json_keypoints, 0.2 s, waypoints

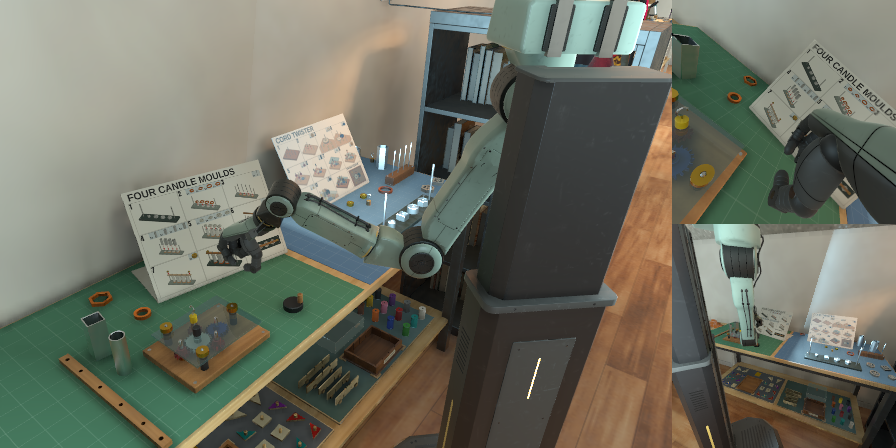R 250 585 113, 1 2 -100, 66 75 2, 16, tips 22 32 129, 23 81 131, 8 52 89, -13 48 79. Base. Camera -835 509 821, 87 -13 -47, -14 -99 3
{"arm": {"points": [249.0, 582.5, 232.5, 238.2, 572.0, 112.1, 262.0, 599.0, 113.0], "thumb": [22.0, 31.5, 128.5], "index": [23.2, 80.9, 130.8], "middle": [8.2, 52.3, 89.2], "ring": [-13.5, 48.2, 79.4]}, "base": [0.0, 0.0, 0.000]}

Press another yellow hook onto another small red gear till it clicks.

{"arm": {"points": [291.6, 549.7, 229.6, 280.6, 538.5, 109.2, 305.1, 564.9, 109.9], "thumb": [22.1, 31.2, 128.6], "index": [23.0, 80.7, 130.6], "middle": [8.2, 52.2, 88.8], "ring": [-13.5, 48.2, 79.1]}, "base": [-0.1, 0.0, 0.001]}
